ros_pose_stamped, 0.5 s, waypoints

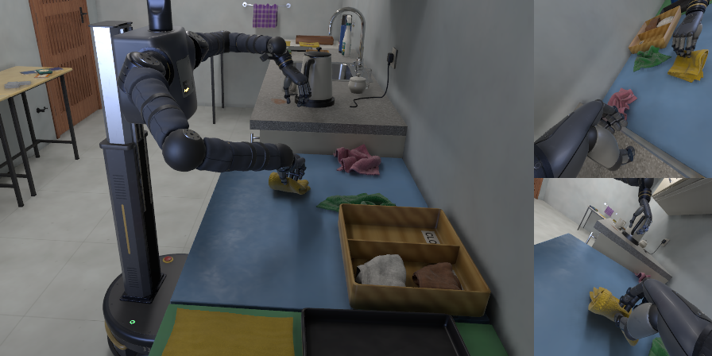R 462 -87 64, 2 34 -94, 16 93 33, 7, tips 17 39 122, 21 61 126, 4 61 125, -13 57 122, -27 58 109. L 448 301 212, -1 0 -100, -86 51 1, 36, tips 14 -21 124, 21 -72 125, 4 -72 125, -13 -73 122, -28 -75 109. Base. Camera 558 -1333 670, -11 89 -43, 99 14 2
right_pose: {position: {x: 0.4616, y: -0.0868, z: 0.0640}, orientation: {x: -0.082, y: -0.982, z: -0.171, w: 0.002}}
right_gripper: {position: 0.0066}
right_thumb: {thumb_x: 0.0174, thumb_y: 0.0394, thumb_z: 0.1221}
right_index: {index_x: 0.0212, index_y: 0.0607, index_z: 0.1256}
right_middle: {middle_x: 0.0042, middle_y: 0.0611, middle_z: 0.1247}
right_ring: {ring_x: -0.0126, ring_y: 0.0566, ring_z: 0.1217}
right_little: {little_x: -0.0275, little_y: 0.0578, little_z: 0.1091}
left_pose: {position: {x: 0.4480, y: 0.3012, z: 0.2125}, orientation: {x: 0.496, y: -0.868, z: -0.002, w: 0.003}}
left_gripper: {position: 0.0363}
left_thumb: {thumb_x: 0.0145, thumb_y: -0.0211, thumb_z: 0.1237}
left_index: {index_x: 0.0210, index_y: -0.0724, index_z: 0.1250}
left_middle: {middle_x: 0.0038, middle_y: -0.0724, middle_z: 0.1251}
left_ring: {ring_x: -0.0126, ring_y: -0.0726, ring_z: 0.1220}
left_little: {little_x: -0.0279, little_y: -0.0749, little_z: 0.1092}
base: {forward: 0.0000, left: 0.0000, turn_left: 0.000}

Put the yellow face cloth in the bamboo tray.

right_pose: {position: {x: 0.4711, y: -0.0827, z: 0.1190}, orientation: {x: -0.133, y: -0.976, z: -0.171, w: -0.015}}
right_gripper: {position: 0.0000}
right_thumb: {thumb_x: 0.0173, thumb_y: 0.0534, thumb_z: 0.1171}
right_index: {index_x: 0.0203, index_y: 0.0482, index_z: 0.1215}
right_middle: {middle_x: 0.0041, middle_y: 0.0551, middle_z: 0.1232}
right_ring: {ring_x: -0.0126, ring_y: 0.0555, ring_z: 0.1217}
right_little: {little_x: -0.0274, little_y: 0.0570, little_z: 0.1091}
left_pose: {position: {x: 0.4478, y: 0.3012, z: 0.2124}, orientation: {x: 0.496, y: -0.868, z: -0.002, w: 0.003}}
left_gripper: {position: 0.0365}
left_thumb: {thumb_x: 0.0146, thumb_y: -0.0209, thumb_z: 0.1238}
left_index: {index_x: 0.0209, index_y: -0.0725, index_z: 0.1250}
left_middle: {middle_x: 0.0038, middle_y: -0.0724, middle_z: 0.1250}
left_ring: {ring_x: -0.0126, ring_y: -0.0727, ring_z: 0.1219}
left_little: {little_x: -0.0278, little_y: -0.0754, little_z: 0.1092}
